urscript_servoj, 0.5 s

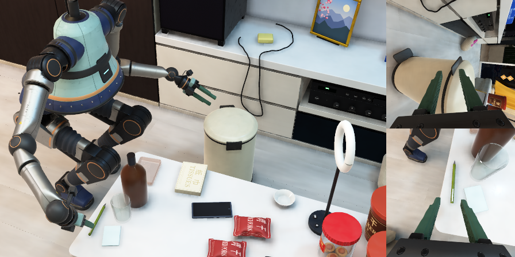R joints 23 62 -13 50 -93 101 -127, 342 -532 495, -7 50 -87, 99 14 0, 45. L joints -15 3 25 92 40 -25 -125, 429 409 379, 83 15 -53, 52 11 85, 37. Torso joints 35. Camera 1120 -1350 1857, -31 69 -66, 92 40 -1
servoj([0.3979, 1.0861, -0.2287, 0.8679, -1.6293, 1.7627, -2.2120]) # right
rq_move(112) # right
servoj([-0.2682, 0.0521, 0.4287, 1.6018, 0.6916, -0.4376, -2.1824]) # left
rq_move(137) # left
set_torso([0.035])

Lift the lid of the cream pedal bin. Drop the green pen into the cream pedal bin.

servoj([0.3540, 1.0719, -0.2227, 0.9080, -1.6183, 1.7269, -2.1867]) # right
rq_move(171) # right
servoj([-0.2177, 0.0874, 0.4096, 1.5415, 0.6973, -0.4407, -2.1811]) # left
rq_move(164) # left
